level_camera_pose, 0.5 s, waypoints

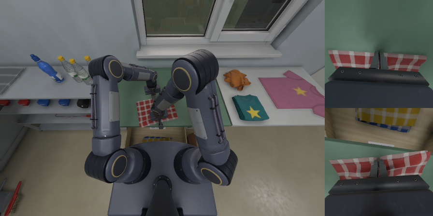R -25 706 308, -3 99 11, -97 0 -24, 3. L -70 707 500, 2 100 -5, 97 0 24, 3. Base. Head 0 60. Camera 1481, 0 87 50, 100 0 0
R494677327497599511403500476003 L482677375502600495597500524003 B500500500 E500500

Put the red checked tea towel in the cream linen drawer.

R494674327498600508403500476003 L482674375502600495597500524001
